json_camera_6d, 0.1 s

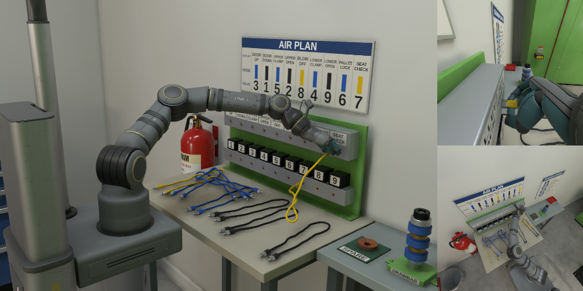R 343 24 1246, 63 64 44, 36 26 -90, 0, tips 7 30 90, 15 48 93, 5 38 53. Base. Camera 1426, 0 -96 -28
{"arm": {"position": [0.343, 0.024, 1.246], "rotation": [0.690, -0.721, 0.063, 0.357, 0.263, -0.896], "gripper": 0.000, "thumb": [0.007, 0.030, 0.090], "index": [0.015, 0.048, 0.093], "middle": [0.005, 0.038, 0.053]}, "base": [0.000, 0.000, 0.000]}

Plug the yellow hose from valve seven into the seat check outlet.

{"arm": {"position": [0.343, 0.025, 1.246], "rotation": [0.691, -0.720, 0.064, 0.360, 0.265, -0.894], "gripper": 0.003, "thumb": [0.007, 0.028, 0.090], "index": [0.015, 0.050, 0.092], "middle": [0.005, 0.037, 0.053]}, "base": [0.000, 0.000, 0.000]}
